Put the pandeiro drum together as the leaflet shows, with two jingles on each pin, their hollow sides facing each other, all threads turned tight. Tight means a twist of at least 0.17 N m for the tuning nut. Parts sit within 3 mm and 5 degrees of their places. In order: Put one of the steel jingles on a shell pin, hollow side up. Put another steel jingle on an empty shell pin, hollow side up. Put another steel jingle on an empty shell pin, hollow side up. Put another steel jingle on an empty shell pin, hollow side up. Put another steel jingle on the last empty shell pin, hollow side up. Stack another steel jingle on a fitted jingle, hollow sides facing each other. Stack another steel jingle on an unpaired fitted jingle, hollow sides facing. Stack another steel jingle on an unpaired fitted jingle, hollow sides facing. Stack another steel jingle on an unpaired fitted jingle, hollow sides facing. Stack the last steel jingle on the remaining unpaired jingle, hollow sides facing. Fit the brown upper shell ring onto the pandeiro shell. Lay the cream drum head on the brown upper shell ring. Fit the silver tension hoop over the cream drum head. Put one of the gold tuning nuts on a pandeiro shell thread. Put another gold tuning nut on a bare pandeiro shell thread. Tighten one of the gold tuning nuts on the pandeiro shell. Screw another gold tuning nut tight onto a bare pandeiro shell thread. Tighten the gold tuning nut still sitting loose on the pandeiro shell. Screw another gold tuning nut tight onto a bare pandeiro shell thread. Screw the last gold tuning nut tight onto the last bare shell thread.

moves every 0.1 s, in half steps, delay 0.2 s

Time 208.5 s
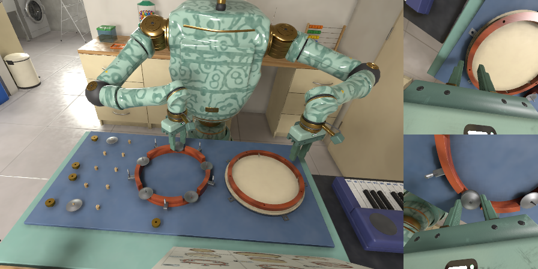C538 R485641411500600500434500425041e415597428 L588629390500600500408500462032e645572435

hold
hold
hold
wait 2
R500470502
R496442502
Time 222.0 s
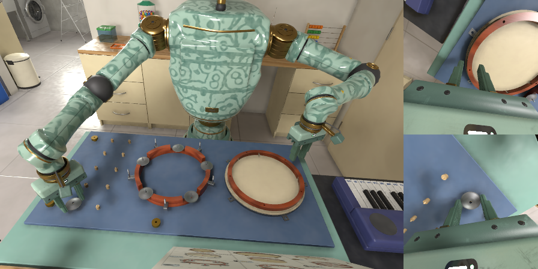C538 R414642347500600500442500418041e419588420 L588629390500600500407500462032e645572435

R572440508500486500500
R603476513502480500500
R623496514502474500500
R625500515502474500500
R625500515500476498500
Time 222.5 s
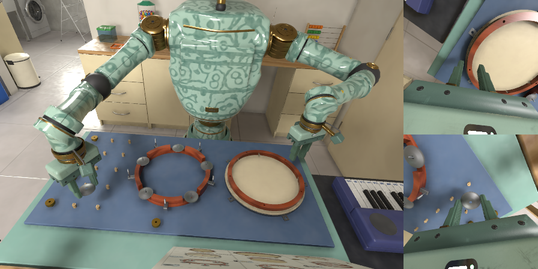C538 R431629349500600500452499412041e418586420 L588629390500600500408500462032e645572435

R627500515500476498500
R625500515502474498500
R625500515502474500500
R623498514500474500500
R623498514500474500500e572508480
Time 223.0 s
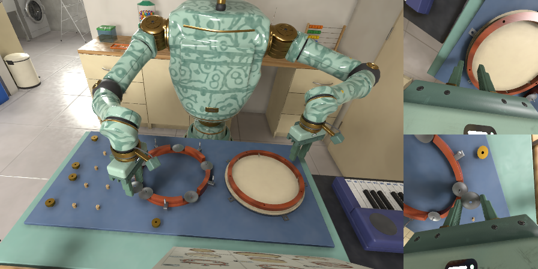C538 R463629353500600500473500404041e428589416 L588629390500600500407500462032e645572435

R619498512500476498500
R615500512500478498500
R592500510498482500500
R565498510498486500500
R532498507
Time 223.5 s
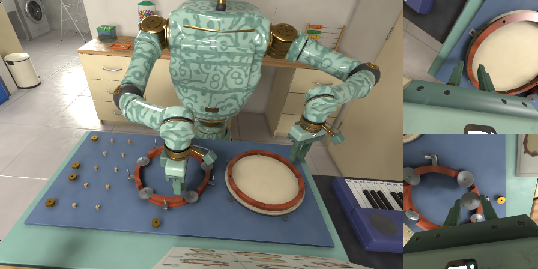C538 R494629356500600500494500400041e446590410 L588629390500600500408500462032e645572435

R510498503
hold
hold
R500522500
R500544500
R500554500
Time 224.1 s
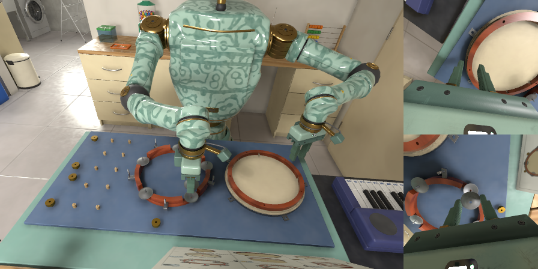C538 R500629357500600500499500400041e452589409 L588629390500600500407500462032e645572435

R500550500
R500540502
R500528502
R498514500
R500504500500500500515
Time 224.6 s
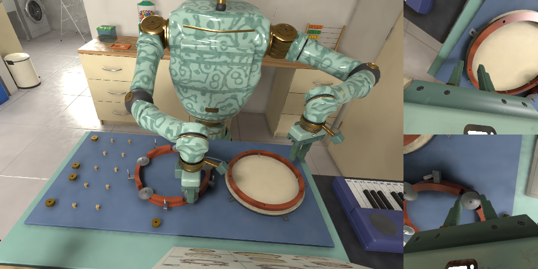C538 R500641356500600500499500400041e454595412 L588629390500600500408500462032e645572435

hold
hold
hold
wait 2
R500474502
R502448502500504500496
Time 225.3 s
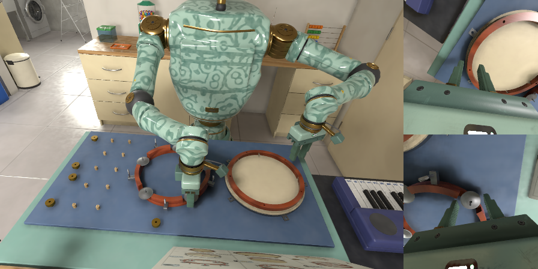C538 R500643356500600500499500400056e454596412 L588629390500600500408500462032e645572435

R518432505500518500500
R539434513500538500494
R563456519500558500500
R576482522502574500494e551482492
R582498525502582498500
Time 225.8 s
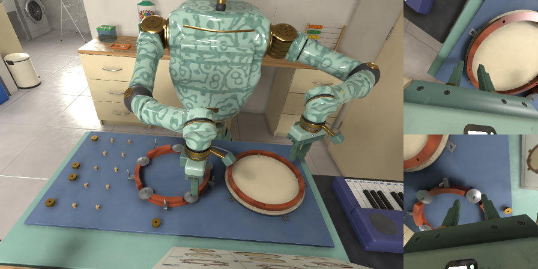C538 R505630358500600499480499402046e454590409 L588629390500600500408500462032e645572435

R584500525500584498494
R580500525500580500500
R576498522500576500500
R561498517500560500500
R543498514500544500500
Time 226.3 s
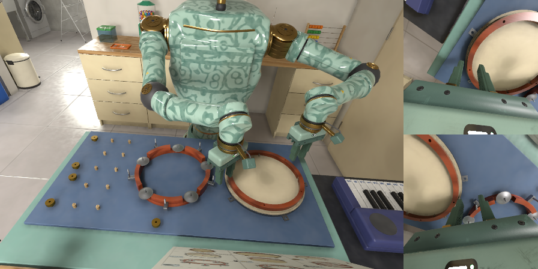C538 R526629364500600500421500439034e468586408 L588629390500600500407500462032e645572435

R521498508500522498500
R508498505498508498497
R500500502500500500497
R498500500500500500500
R500498500
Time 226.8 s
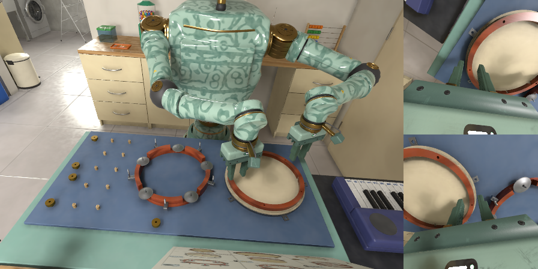C538 R534629366500600500407500463031e476584409 L588629390500600500407500462032e645572435

hold
hold
R500528502 L500528500
R500558502 L502558500
R500568502 L502568500
R500554502 L502554500
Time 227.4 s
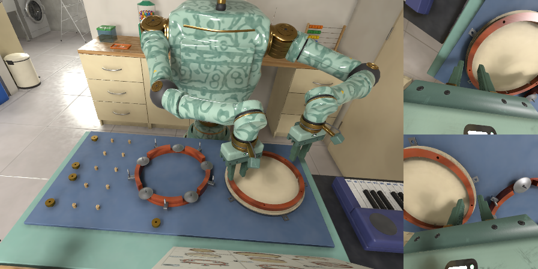C538 R534631366500600500407500462031e476584409 L588631390500600500408500462032e645573435

R500532502 L500532502498502500500
hold
hold
hold
R500500502500500500469 L500498500500500500468
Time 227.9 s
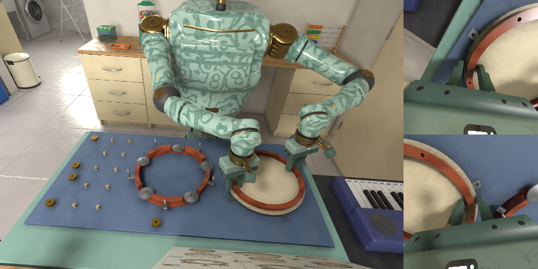C538 R534642366500600500407500462031e477590411 L588643390500600500407500463032e644578436

hold
hold
R498498500
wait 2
R498474500 L500474502
R494450499 L498450502
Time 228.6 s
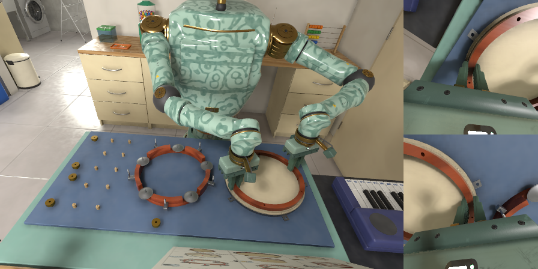C538 R534642367500600500407500462013e477590411 L588643389500600500407500463013e644578436

R476436504500504500500 L480436500500502500500
R453438510500508500500 L458440496500506500500
R420458515500512500500 L430460492500512500500
R396482519502516500500 L408484490502516500500
R386498523502518500500e385516506 L397498489502516500500
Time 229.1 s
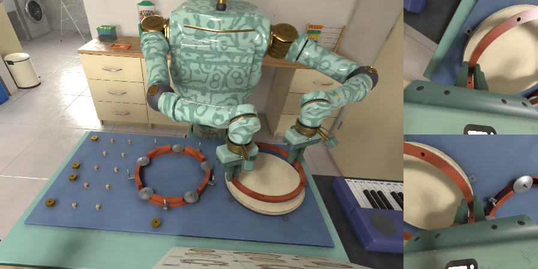C538 R530631367500600499407500464013e470587409 L584631389500600499406500465013e643574432

R384498524502520500500e386512517 L395500487500518502500
R385498527502520502500e390506523 L395498489500518502500
R385496527502518502500e391500529 L393498489500518502500
R387500527502518500500 L393500489500518502500
R385500526502518500500 L393500487500518502500
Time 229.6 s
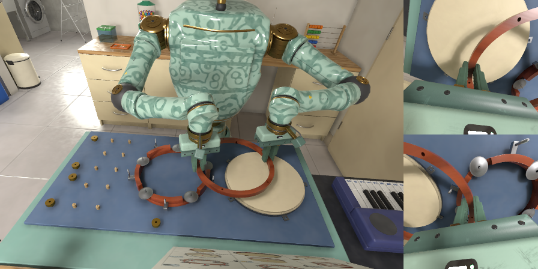C538 R502629373500600499402500478013e441590411 L559629386501600500402500479013e625577415

R387498527502518500500 L393498489500516502500
R389498527500518500500e411494555 L393498489498516500500e401508466
R392498525500518502500e421496558 L393498489498516500500e398510473
R396498525502518502500e427492558 L397498489498516502500
R416498521502516500500 L416498491498514502500
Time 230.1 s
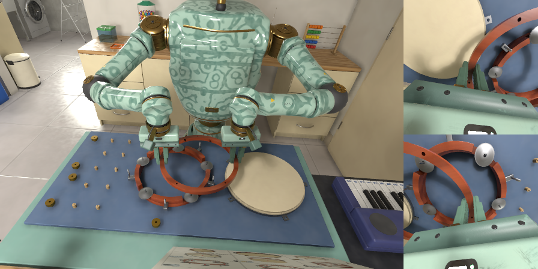C538 R473629379501600499400501494013e416589423 L531629383501600500400501495013e601579403

R439498515502512500500 L438498493498510502500
R469498507 L468498495
R492498503
hold
hold
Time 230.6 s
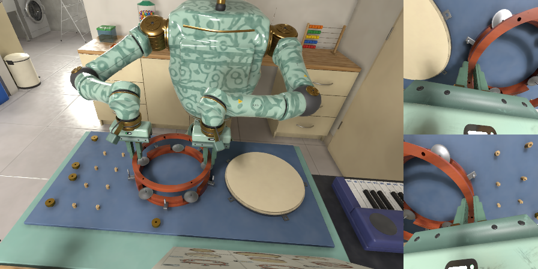C538 R453629383501600500400501504013e403587434 L512629381500600500400500506013e582580400

R500500502
hold
R500508502 L500508500498498500500
R500522500 L502522500498496500500
R500532500 L502530502
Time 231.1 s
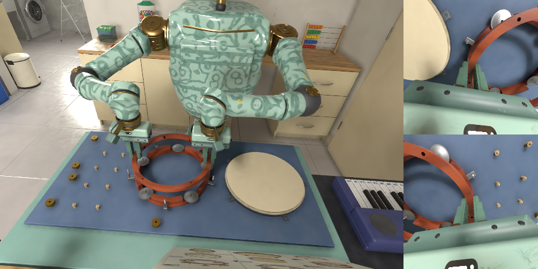C538 R454629383500600500400500505013e403587434 L512629381500600500400500506013e582580400

R500532500 L502530500
R500522500 L500522500
R500510502
hold
L502498500498498498500
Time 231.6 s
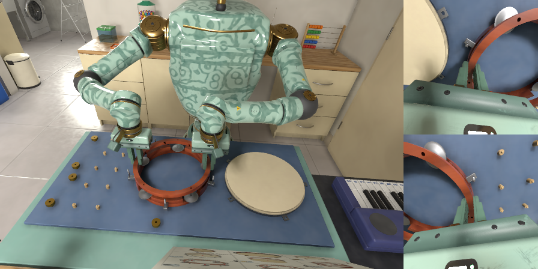C538 R454636383501600500400501504013e404591435 L512636381500600500400500505013e582584401

hold
hold
hold
hold
hold
L502498500
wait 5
R500504502 L502504500
R500510502 L502510500
R500514502 L502514500
